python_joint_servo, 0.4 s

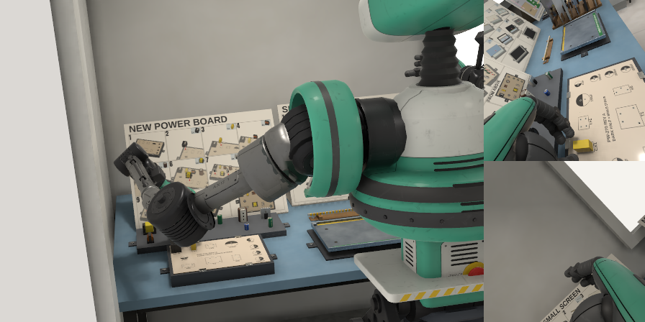R joints 19 16 5 133 33 -55 80, 528 -167 1207, 56 82 -5, 82 -56 11, 96, tips 15 -12 123, 21 106 124, 4 106 125, -13 107 122, -28 104 102. L joints 32 52 -9 69 89 -95 -73, 465 424 875, -12 -6 -99, -38 93 -1, 19, tips 15 -30 124, 24 -64 126, 7 -63 125, -10 -41 64, -22 -39 58. Torso joints 276. Base. Camera -989 483 1505, 94 -13 -31, -16 -99 -6
right.servo_j([0.335, 0.288, 0.091, 2.329, 0.584, -0.955, 1.391])
right.gripper.move(0.096)
right.move_thumb(0.015, -0.012, 0.123)
right.move_index(0.021, 0.106, 0.124)
right.move_middle(0.004, 0.106, 0.125)
right.move_ring(-0.013, 0.107, 0.122)
right.move_little(-0.028, 0.104, 0.102)
left.servo_j([0.563, 0.909, -0.153, 1.198, 1.546, -1.654, -1.275])
left.gripper.move(0.019)
left.move_thumb(0.015, -0.030, 0.124)
left.move_index(0.024, -0.064, 0.126)
left.move_middle(0.007, -0.063, 0.125)
left.move_ring(-0.010, -0.041, 0.064)
left.move_little(-0.022, -0.039, 0.058)
torso.move(0.276)
base.move(0.000, 0.000, 0.000)

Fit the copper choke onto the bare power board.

left.servo_j([0.200, 0.979, 0.085, 1.511, 1.357, -1.185, -0.526])
left.gripper.move(0.018)
left.move_ring(-0.010, -0.040, 0.065)
left.move_little(-0.021, -0.039, 0.059)
base.move(0.000, 0.000, -0.001)
